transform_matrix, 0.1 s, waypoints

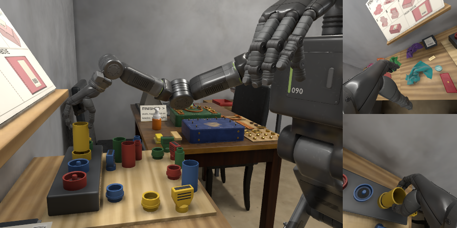R 609 -469 195, 0 0 -100, 87 -50 0, 43, tips 15 17 124, 24 75 125, 5 75 125, -10 43 56, -22 41 51. L 468 159 406, 0 0 -100, -100 0 0, 96, tips 15 12 123, 21 -106 124, 4 -106 125, -13 -107 122, -28 -104 102. Base. Camera 821 406 434, -54 -81 -22, -84 55 2
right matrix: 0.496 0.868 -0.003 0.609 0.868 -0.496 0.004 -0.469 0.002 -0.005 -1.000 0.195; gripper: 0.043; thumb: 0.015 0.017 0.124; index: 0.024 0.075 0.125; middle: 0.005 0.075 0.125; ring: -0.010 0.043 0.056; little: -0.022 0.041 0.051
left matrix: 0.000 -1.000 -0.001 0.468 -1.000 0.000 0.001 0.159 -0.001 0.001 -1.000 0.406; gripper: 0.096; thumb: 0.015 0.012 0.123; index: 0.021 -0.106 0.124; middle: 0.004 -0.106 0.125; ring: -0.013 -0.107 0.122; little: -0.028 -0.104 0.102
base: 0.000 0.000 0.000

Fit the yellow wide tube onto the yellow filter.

right matrix: 0.508 0.861 0.003 0.609 0.861 -0.508 -0.005 -0.469 -0.003 0.005 -1.000 0.193; gripper: 0.030; thumb: 0.018 0.052 0.114; index: 0.022 0.056 0.121; middle: 0.005 0.058 0.119; ring: -0.010 0.044 0.056; little: -0.021 0.041 0.051
left matrix: 0.000 -1.000 -0.001 0.468 -1.000 0.000 0.001 0.160 -0.001 0.001 -1.000 0.406
